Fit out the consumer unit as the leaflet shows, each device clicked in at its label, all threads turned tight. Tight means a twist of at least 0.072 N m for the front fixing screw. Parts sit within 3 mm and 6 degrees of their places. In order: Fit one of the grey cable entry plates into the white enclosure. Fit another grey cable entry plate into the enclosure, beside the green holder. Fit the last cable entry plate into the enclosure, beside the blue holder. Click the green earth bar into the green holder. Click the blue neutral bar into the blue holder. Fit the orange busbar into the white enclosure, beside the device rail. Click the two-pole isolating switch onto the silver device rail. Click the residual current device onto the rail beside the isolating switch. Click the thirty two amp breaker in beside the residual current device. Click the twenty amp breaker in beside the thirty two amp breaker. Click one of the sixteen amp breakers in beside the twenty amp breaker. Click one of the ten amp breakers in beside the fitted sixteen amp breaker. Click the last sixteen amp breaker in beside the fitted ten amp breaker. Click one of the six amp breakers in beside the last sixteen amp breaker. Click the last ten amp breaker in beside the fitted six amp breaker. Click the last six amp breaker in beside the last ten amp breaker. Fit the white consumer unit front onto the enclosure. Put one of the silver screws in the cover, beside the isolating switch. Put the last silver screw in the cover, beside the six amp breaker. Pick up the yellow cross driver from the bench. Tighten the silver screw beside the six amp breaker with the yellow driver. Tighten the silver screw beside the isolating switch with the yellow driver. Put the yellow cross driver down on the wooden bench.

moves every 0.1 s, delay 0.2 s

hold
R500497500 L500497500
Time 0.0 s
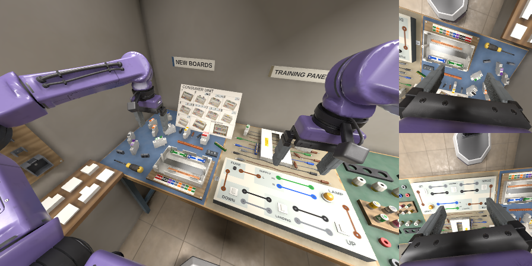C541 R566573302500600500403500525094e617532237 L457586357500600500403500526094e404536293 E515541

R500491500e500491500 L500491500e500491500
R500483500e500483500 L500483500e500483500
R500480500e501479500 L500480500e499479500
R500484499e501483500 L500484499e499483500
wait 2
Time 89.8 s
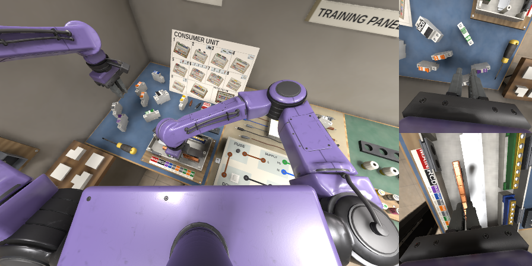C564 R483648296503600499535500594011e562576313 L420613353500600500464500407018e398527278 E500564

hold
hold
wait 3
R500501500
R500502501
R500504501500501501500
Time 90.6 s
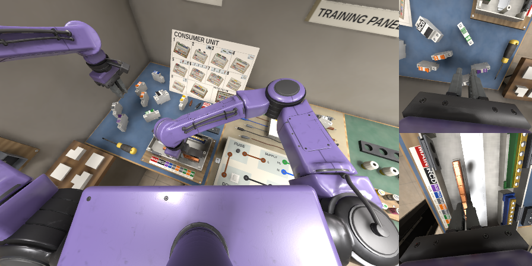C564 R483648296505600499535500594011e561576313 L420613353500600500464500407018e398527278 E500564

R500506500
R501506500
R501506500
R500505500
hold
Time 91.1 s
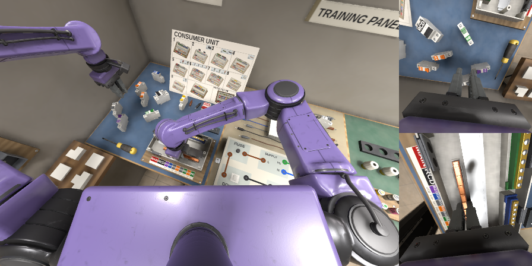C564 R483650296504600498536500593011e561577313 L420613353500600500464500407018e398527278 E500564

hold
R500500500500500500500
hold
hold
hold
hold
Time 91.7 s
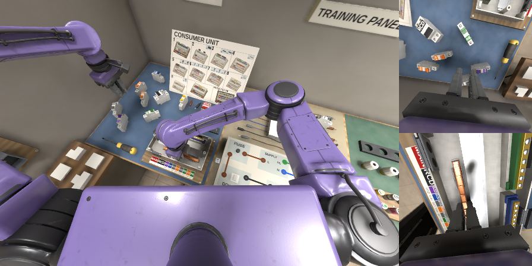C564 R483650296503600499536500593011e562577313 L420614353500600500464500407018e398527278 E500564

hold
R500500500500500499510 L502500500500500500503
R500500500500500499507 L512501500
R500498500 L526503501500500500505
R501488499 L544506502
R501476500 L559507503500500500506e528494520
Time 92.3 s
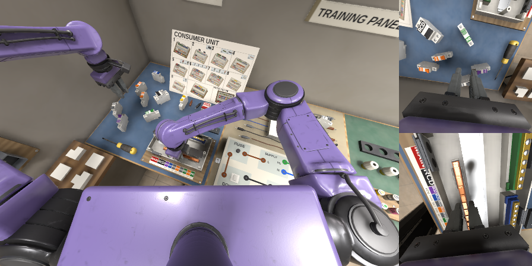C564 R483650296504600499536500593018e561577313 L423614353500600500464500407026e400527279 E500564

R501460500 L570509503e535495524
R503449501 L576509503500500500506e540497526
R513442504 L579510503e546498526
R529444508 L580510503500500500506e549501526
R549457514 L581510503e551504524
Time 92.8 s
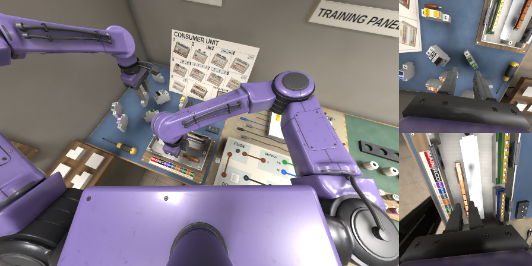C564 R484635296504600499536500593018e563567313 L450617354499600499464499407038e415524289 E500564

R564472519500500501500 L582511504501500499506e552508523
R574484522 L582511504e554511520
R576488522 L581511504501500499506e555514518
R577490522 L580511504e556519517
R576490521 L578512503500500499503
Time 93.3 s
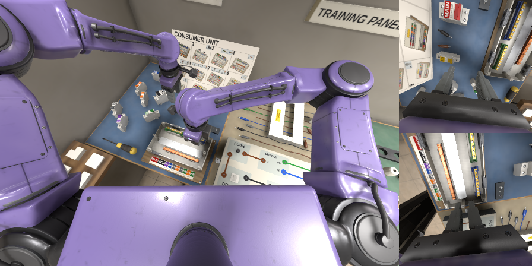C564 R508622304502600499536500593018e590561308 L483622356499600500464500407056e436528298 E500564

R577491522500500500500 L569518503
R577491522e563509448 L556524502
R577491522e558512444 L537527502
R577490522e548512444 L520525502
R576490522 L506517502
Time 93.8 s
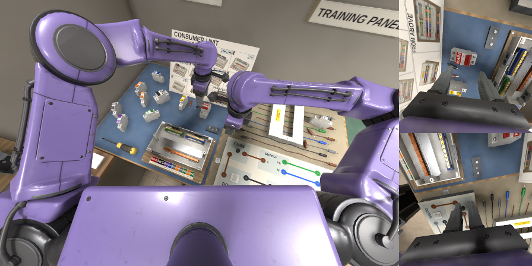C564 R542617313501600500536500593018e618564289 L510631357500600499464499407059e456538303 E500564

R575490522500500499500
R570492520500500500500
R562493517 L500500500
R549495513
R535496510
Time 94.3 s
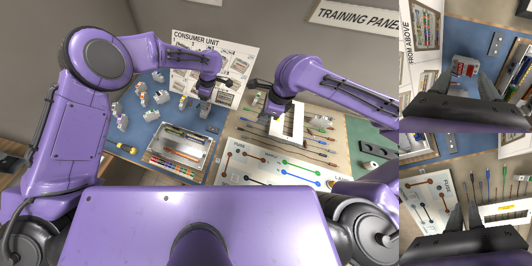C564 R568613321500600500536500593018e632567268 L512634357500600500464500407059e459541304 E500564

R520498506
hold
hold
hold
L499511500500501500500
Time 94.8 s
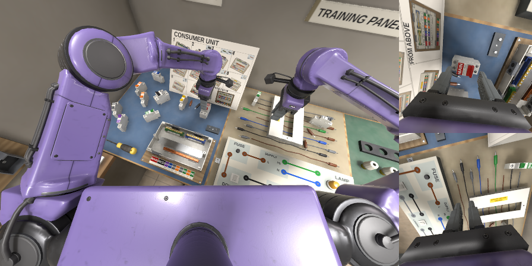C564 R578612324501600500536500593018e634568263 L512634357500600500464500407059e459541304 E500564

L498521500500502501500
L498528500
L498527501
L499518501
hold
hold
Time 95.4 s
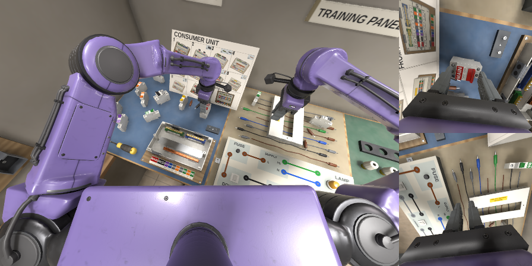C564 R578612324501600500536500593018e634568263 L511643357499600500463499407059e460546306 E500564

hold
L500500500501500500460
L500500500501500500460
L500500500500500500460
L500500500500500500490
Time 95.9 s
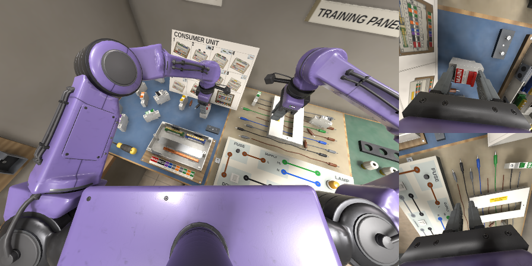C564 R578612324501600500536500593018e634568263 L511644357499600500463500407044e461546306 E500564

L500500500500500500490
L500500500500500500490
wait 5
L500488500e494495499
L500474500
L500454500
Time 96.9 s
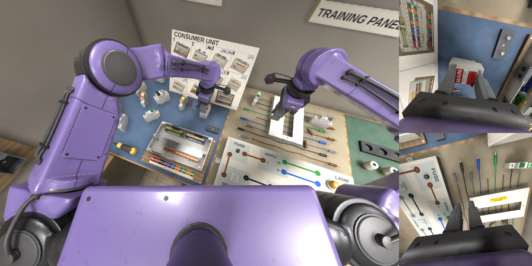C564 R578612324501600500536500593018e634568263 L511644357499600500463500407044e461546306 E500564

L498440498
L490433490
L479435481e470454478
L463451468
L450469458
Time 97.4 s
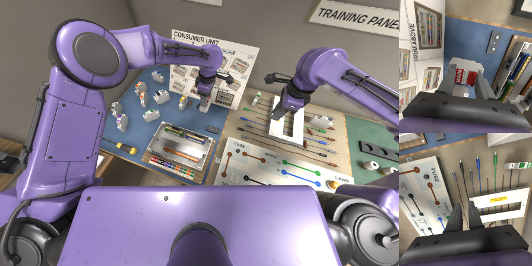C564 R578612324501600500536500593018e634568263 L510624356499600500463500407044e455532300 E500564

L441486451
L438494448499499500500e445467464
L437498447e445473462
L438500447e445478460
L438502447e448482457
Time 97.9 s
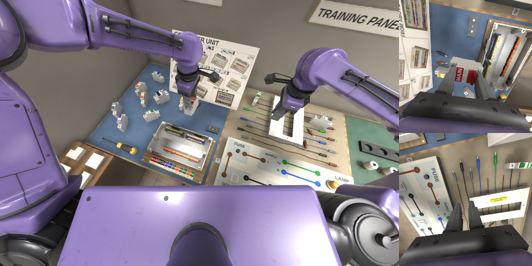C564 R578612324501600499536500593018e634568263 L489614339500600501463501407044e434516287 E500564

L440506448e451488457
L447517454e460495467
L457531462e473501481
L472543475e491505502
L484547486e505508517
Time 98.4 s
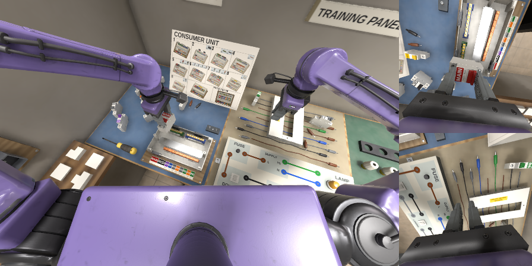C564 R578612324501600500536500593018e634568263 L465616319500600501464501407044e415512272 E500564

L494542494500499500500e512508523
L498532497
L499519498
hold
hold
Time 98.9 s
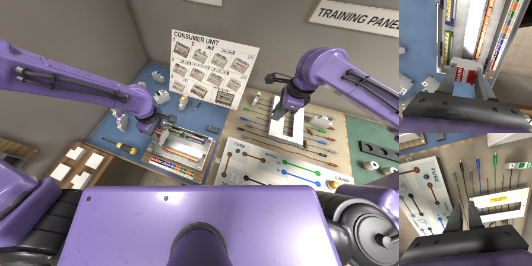C564 R578612324501600500536500593018e634568263 L459633313500600500464500407044e418515279 E500564

hold
hold
hold
hold
L500500500
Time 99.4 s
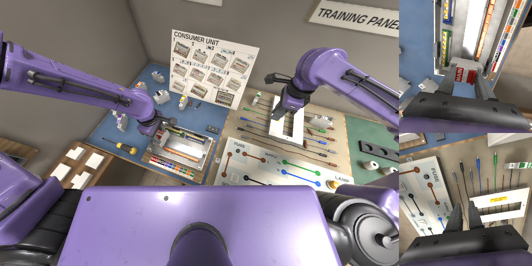C564 R578612324501600500536500593018e634568263 L459635313500600500464500407044e418515279 E500564

L500502500
L500504501
L500505501
L499506501
L499506500
L499506499
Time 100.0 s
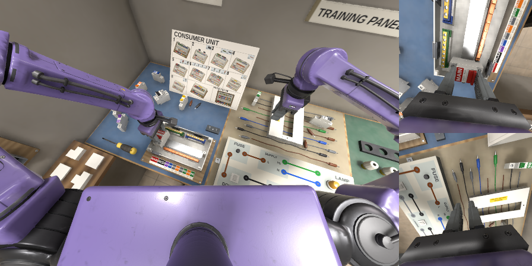C564 R578612324501600500536500593018e634568263 L459637314500600500464500407044e419515281 E500564

L500506500
L500508500
L500511500
L500513500
L500514500
